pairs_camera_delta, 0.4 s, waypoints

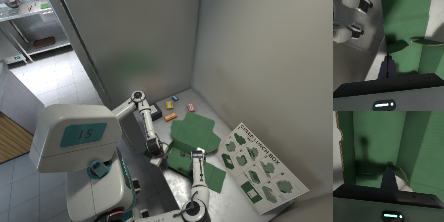R 202 336 1039, 17 40 90, 43 -85 30, 0. L -1 345 1011, 26 65 71, 46 -73 50, 2. Base. Camera 1066, -4 -62 -78

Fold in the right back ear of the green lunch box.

R: position x=+15 y=-31 z=-77 rotation rx=-3.3 ry=-1.2 rz=+1.2 grip=+40 | L: position x=+0 y=+8 z=+12 rotation rx=-0.1 ry=-1.1 rz=+0.8 grip=-2 | base forward=+0 left=+0 turn_left=+0.0
